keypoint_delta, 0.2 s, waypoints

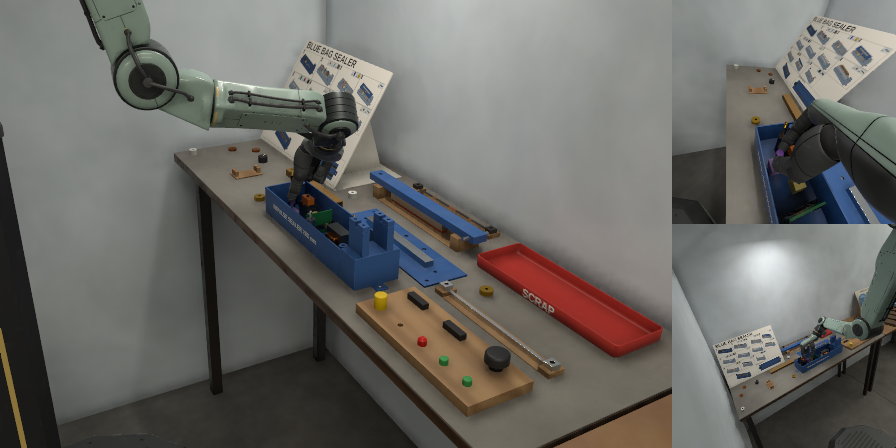R -75 598 1396, -36 93 5, 13 0 99, 1, tips 20 42 148, 22 71 150, 8 53 79, -13 51 70. Base. Camera 671, 1 43 90, 100 -2 0

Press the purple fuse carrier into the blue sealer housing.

R501504499499500506497500498t501504499i501496499m500500500r500500500
